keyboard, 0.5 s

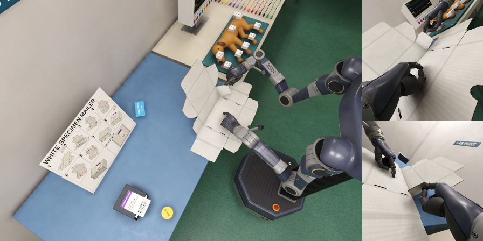R 290 1089 848, -46 83 -30, -70 -55 -45, 0, tips 33 78 95, 28 108 122, 5 40 64, -10 38 58, -22 37 55. L 264 1136 602, -16 94 32, 43 35 -83, 0, tips 33 -78 95, 29 -110 121, 6 -40 64, -10 -38 59, -22 -38 55. Base. Camera 1923, 0 88 48, 100 0 0

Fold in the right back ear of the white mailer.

R> a51 f12 s45 i6 e2 l9 index 0 1 0
